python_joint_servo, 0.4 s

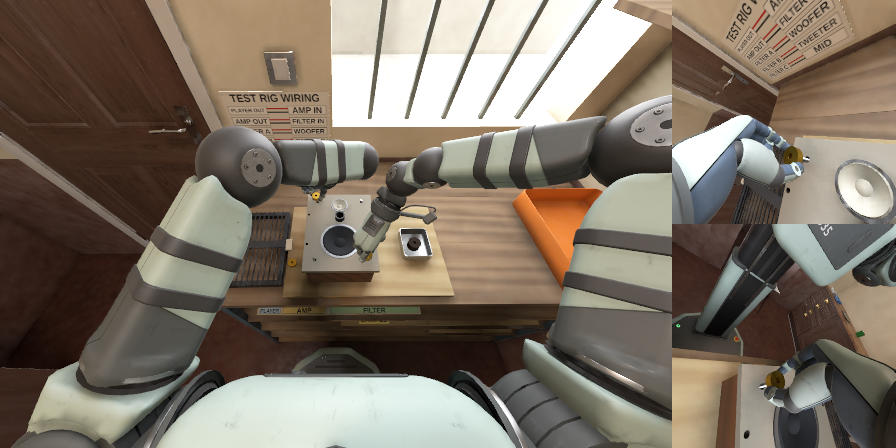R joints 129 22 37 108 14 -52 -129, 380 -78 143, 1 1 -100, -74 68 0, 10, tips 13 24 104, 13 55 105, 6 37 53, -8 35 47. L joints 119 -17 41 68 73 -18 37, 573 59 143, -1 1 -100, -63 -78 0, 10, tips 13 -23 104, 13 -55 105, 6 -38 53, -8 -36 47. Torso joints 754. Base. Head 0 55. Camera 127 -1 637, 57 0 -82, 0 -100 0
right.servo_j([2.251, 0.379, 0.650, 1.881, 0.249, -0.914, -2.246])
right.gripper.move(0.010)
right.move_thumb(0.013, 0.024, 0.104)
right.move_index(0.013, 0.055, 0.105)
right.move_middle(0.006, 0.037, 0.053)
right.move_ring(-0.008, 0.035, 0.047)
left.servo_j([2.074, -0.291, 0.713, 1.193, 1.268, -0.321, 0.643])
left.gripper.move(0.010)
left.move_thumb(0.013, -0.023, 0.104)
left.move_index(0.013, -0.055, 0.105)
left.move_middle(0.006, -0.038, 0.053)
left.move_ring(-0.008, -0.036, 0.047)
torso.move(0.754)
base.move(0.000, 0.000, 0.000)
head.move(0.001, 0.960)

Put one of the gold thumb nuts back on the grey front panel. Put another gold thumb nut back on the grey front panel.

right.servo_j([2.232, 0.371, 0.641, 1.878, 0.243, -0.896, -2.254])
right.gripper.move(0.000)
right.move_thumb(0.015, 0.036, 0.101)
right.move_index(0.014, 0.044, 0.102)
right.move_middle(0.006, 0.038, 0.052)
right.move_ring(-0.009, 0.036, 0.047)
left.servo_j([2.056, -0.293, 0.708, 1.194, 1.260, -0.307, 0.656])
left.gripper.move(0.000)
left.move_thumb(0.014, -0.036, 0.101)
left.move_index(0.015, -0.042, 0.101)
left.move_middle(0.006, -0.037, 0.054)
